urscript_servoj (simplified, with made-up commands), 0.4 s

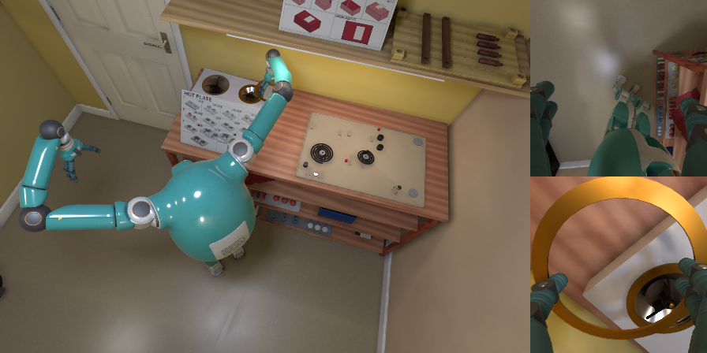R joints 107 96 -123 59 -59 76 67, 392 -675 994, 0 0 -100, 4 100 0, 116, tips 0 -64 147, 12 69 146, -12 69 147. L joints 113 92 -70 109 -60 109 -14, 358 321 1197, 0 0 -100, 47 -88 0, 126, tips 0 75 145, 12 -74 147, -12 -74 147. Torso joints 480. Base. Camera -563 136 2313, 35 -30 -89, -60 -80 3
right: servoj([1.8609, 1.6669, -2.1447, 1.0279, -1.0254, 1.3324, 1.1771])
right: rq_move(21)
right: set_thumb([0.000, -0.064, 0.147])
right: set_index([0.012, 0.069, 0.146])
right: set_middle([-0.012, 0.069, 0.147])
left: servoj([1.9695, 1.5975, -1.2169, 1.8940, -1.0523, 1.8953, -0.2454])
left: rq_move(0)
left: set_thumb([0.000, 0.075, 0.145])
left: set_index([0.012, -0.074, 0.147])
left: set_middle([-0.012, -0.074, 0.147])
set_torso([0.480])
set_base([0.000, 0.000, 0.0000])

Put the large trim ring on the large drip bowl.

right: servoj([1.8624, 1.6686, -2.1446, 1.0299, -1.0272, 1.3331, 1.1780])
right: rq_move(0)
right: set_thumb([0.000, -0.085, 0.139])
right: set_index([0.012, 0.083, 0.141])
right: set_middle([-0.012, 0.088, 0.139])
left: servoj([1.9700, 1.5974, -1.2167, 1.8946, -1.0517, 1.8956, -0.2445])
set_base([0.010, 0.007, 0.0188])
